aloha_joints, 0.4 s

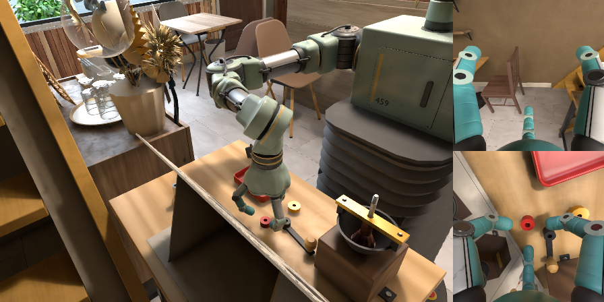R joints 86 18 -84 97 -132 116 86, 487 -37 31, 0 0 -100, -69 73 0, 53, tips 0 -34 135, 30 18 135, -30 18 135. L joints -17 71 72 135 -141 82 -55, 399 508 381, 99 14 -7, 15 -89 43, 142, tips 0 82 147, 71 -41 147, -71 -41 147. Torso joints 244. Base. Camera 802 324 540, -43 -70 -57, -82 56 -7
[-0.298, 1.239, 1.251, 2.352, -2.454, 1.438, -0.964, 1.00, 0.000, 0.082, 0.147, 0.071, -0.041, 0.147, -0.071, -0.041, 0.147, 1.503, 0.322, -1.473, 1.687, -2.307, 2.024, 1.496, 0.37, 0.000, -0.034, 0.135, 0.030, 0.018, 0.135, -0.030, 0.018, 0.135, 0.244, 0.000, 0.000, 0.000]

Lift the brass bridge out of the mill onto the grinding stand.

[-0.298, 1.239, 1.251, 2.352, -2.454, 1.438, -0.964, 1.00, 0.000, 0.082, 0.147, 0.071, -0.041, 0.147, -0.071, -0.041, 0.147, 1.663, 0.232, -1.458, 1.649, -2.187, 2.089, 1.301, 0.36, 0.000, -0.034, 0.135, 0.030, 0.018, 0.135, -0.030, 0.017, 0.134, 0.244, 0.000, 0.000, 0.000]
